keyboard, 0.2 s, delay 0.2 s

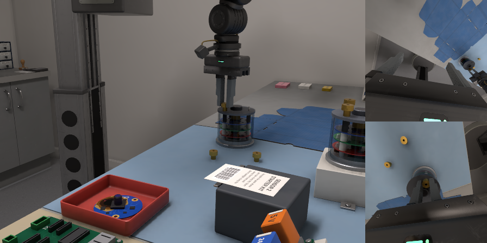R 112 193 920, 0 100 -1, -77 0 64, 18. L 352 -119 1331, 0 100 0, -18 0 -98, 110. Base. Camera 1130, 0 26 97, 100 -1 0

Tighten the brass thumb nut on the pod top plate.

R> e3 x9
